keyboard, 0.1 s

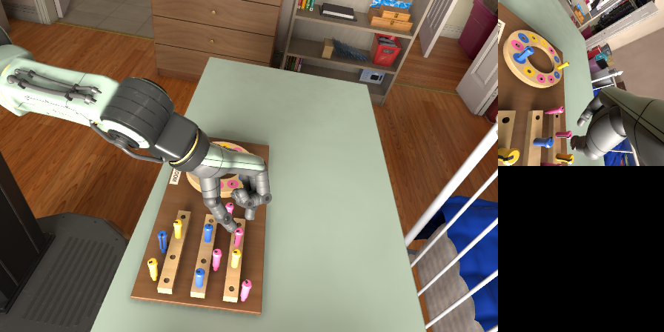R 47 483 360, 30 89 -35, 76 0 65, 11, tips 20 35 148, 21 77 150, 8 53 90, -14 48 80. Camera 582, 9 70 71, 99 -13 0

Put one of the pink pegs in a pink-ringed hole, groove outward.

> d3 f2 s23 k2 l3
